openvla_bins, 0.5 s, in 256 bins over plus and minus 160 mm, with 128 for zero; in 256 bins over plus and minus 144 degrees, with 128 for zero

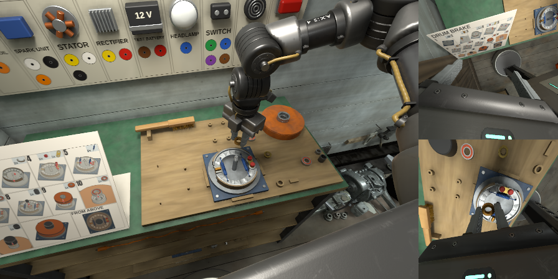R 92 -1 627, -1 62 78, 69 57 -45, 26. L -426 -11 180, 9 47 88, 96 18 -20, 110. Base. Head -18 50. Camera 628, 0 -64 -77

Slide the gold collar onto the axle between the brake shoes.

119 147 100 128 128 129 1 128 128 128 128 128 128 255 128 128 128 128 128
